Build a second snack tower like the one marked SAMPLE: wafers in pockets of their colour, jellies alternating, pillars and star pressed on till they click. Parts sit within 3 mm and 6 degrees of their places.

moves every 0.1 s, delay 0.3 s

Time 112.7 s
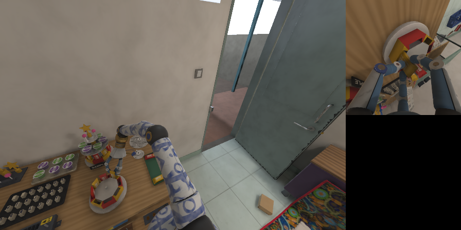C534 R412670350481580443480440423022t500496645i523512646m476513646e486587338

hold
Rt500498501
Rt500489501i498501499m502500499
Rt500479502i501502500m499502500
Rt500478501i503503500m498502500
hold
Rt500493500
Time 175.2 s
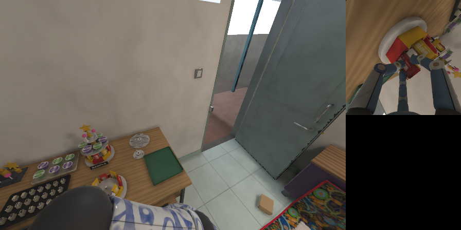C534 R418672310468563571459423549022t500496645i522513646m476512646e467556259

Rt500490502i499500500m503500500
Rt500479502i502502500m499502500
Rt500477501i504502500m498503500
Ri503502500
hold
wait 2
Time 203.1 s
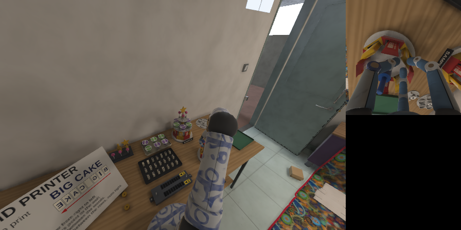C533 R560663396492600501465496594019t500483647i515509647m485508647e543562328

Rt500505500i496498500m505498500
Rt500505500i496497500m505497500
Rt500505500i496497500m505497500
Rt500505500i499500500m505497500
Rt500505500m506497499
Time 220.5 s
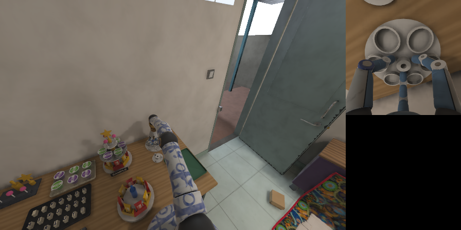C533 R462686428496600503413495550042t500471646i525515646m475514646e495607352

Rt500504500i496497500m504498500
Rt500504500i496497500m504498500
Rt500504500i496497500m504498500
Rt500504500i499500500m504498500
Rt500499500i501500500m504498500
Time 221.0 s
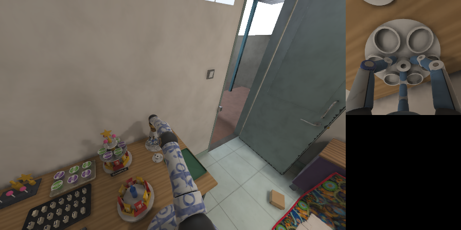C533 R462686428496600504413495550034t500475646i521513646m478512646e495607352

Rt500503499i495497498m504498498
Rt500509496i487492494m511494494
Rt500512495i483491492m513492492
Rm513492493
Ri486492493
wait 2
R500492499
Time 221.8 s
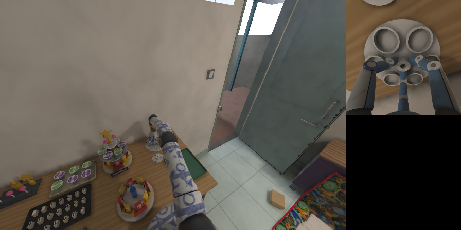C533 R462687428496600504413495550025t500479646i518511646m483510646e495607352

R500483497500497500500
R497470485500489500500
R494461470500479500500t500511495i485491492m513492493
R492460458500471499500t500513494i484490491m515491492
R491465451499466499500t500515494i482488490m517490491
R491469449499465499500t500515493i481488489m518490490
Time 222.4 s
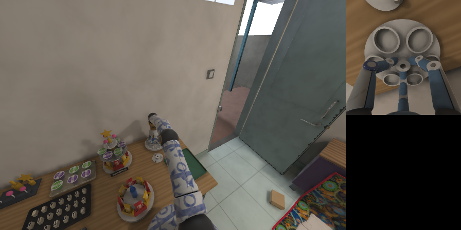C533 R462680425496600503410495543025t500479646i518511646m483510646e496599350

R491470448499464499500
R490470448498464499500
R490470448498464500500e515470476
R490470449498464500500
R491470449498464500500
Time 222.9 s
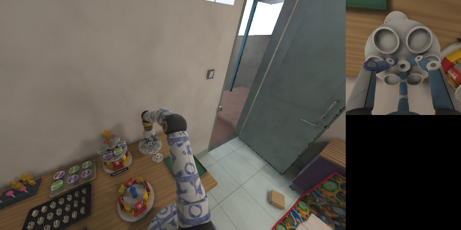C533 R457662400496600503401497484025t500479646i518510646m483510646e503569337

R490472448498464500500
R491476451498465501500
R493486463498473501500
R495497477498483500500
R497501489499492500500
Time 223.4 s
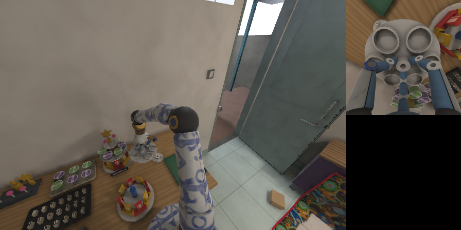C533 R452646372497600499432497427025t500479646i518510646m483510646e510554322

R499500496
R501499499499500500500
hold
hold
R499500480
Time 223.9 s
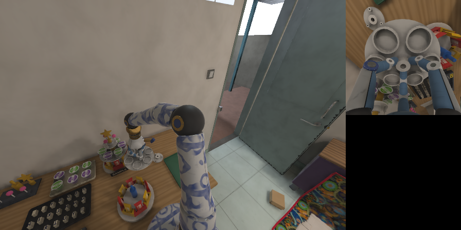C533 R450644361497600497456496410025t500479646i518510646m483510646e511550317

R498501460t500515493m517488490
R498501453501500499500
R499502454501500499500
R499502454
R499501454500501500500
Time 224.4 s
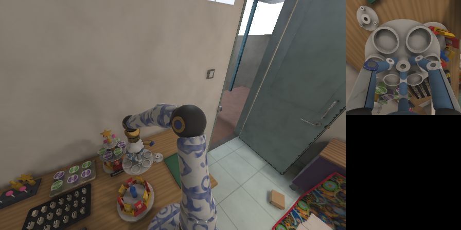C533 R449644352497600497456496410025t500479646i518510646m483510646e511547312

R498502457500501499500
R499503464
R499505477
R500506490
R500507497
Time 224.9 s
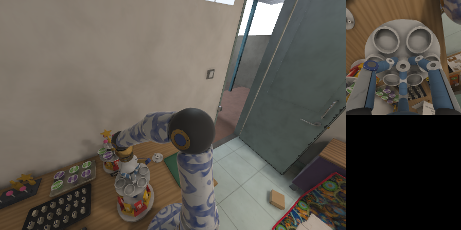C533 R449646328498600499455498411025t500479646i518510646m483509646e510540295

R500506500
R500506500
R500505500i482487490
R500503500
hold
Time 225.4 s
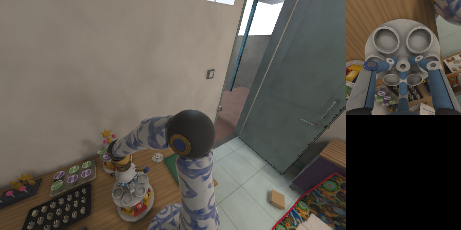C533 R449649321499600498455498411025t500479646i518510646m483509646e509540294

hold
hold
R500507500
R500515500
R500516500
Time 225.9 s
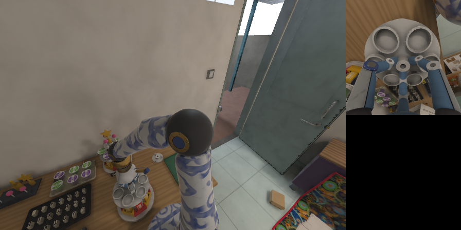C533 R449651321499600498455498411025t500479646i518510646m483509646e509540295

R500511499
R501506500
R500502500
hold
hold
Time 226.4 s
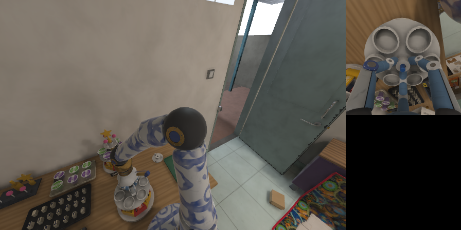C533 R449657321499600498455498411025t500479646i518510646m483509646e507542300

hold
R500500500t500508497i491494496m509494496
Rt500499500i499500500m501500500
Ri501500500m499500500
Rt500499500i501501500m499501500
Rt500499500i501501500m498501500
Rt500498500i502501500m498501500
Rt500494500i506503500m494503500
Rt500493500i505503500m495503500
Rt500493500m496503500
Rt500495500
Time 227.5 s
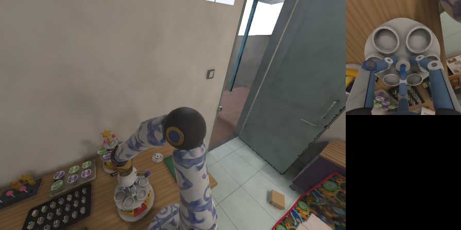C533 R448658322499600498455498411031t500476646i521512647m480511646e507542300

hold
hold
Rt500499501
Rt500500501
hold
Ri499500500
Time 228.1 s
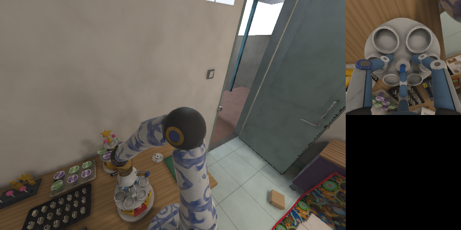C533 R448658322499600498455498411044t500468646i525514647m475514646e507542300

Rt500507498i491495497m508495497
R501501500t500513496i484491494m515491494
Rt500502500i502501500m498501501
hold
Rt500494502i509506503m492506503
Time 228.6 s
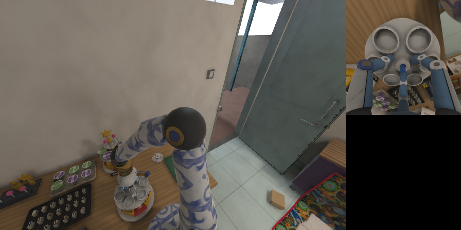C533 R449658322499600498455498411035t500471646i521512645m479512645e507542300

Ri504503501m496503501
R500500500i501501500m499501500
R500495500t500497501
R500487502t500494501i502501500m498501500
R502476507t500491500i507504500m493504500
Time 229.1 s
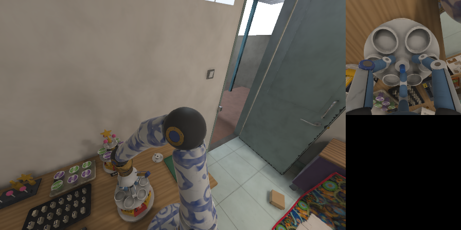C533 R449658322499600498455498411042t500472646i525515647m474515647e507542300

R504470517501501500500t500493500i507504500
R507478534501503500500
R509490550500504499500
R511500558500505499500
R512505558501505499500
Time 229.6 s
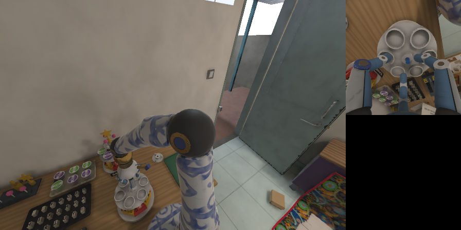C533 R450647327498600500454499411057t500462647i531518646m469518647e510540295

R512509556501504499500
R511512552501504499500
R508513538
R504512521502502500500
R501507509
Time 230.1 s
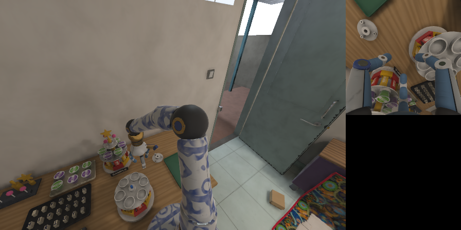C533 R456648357500600499447499416059t500462647i532519646m468519647e512546311

R500502502501500500500
R500500500
hold
hold
B500502500
B500507500
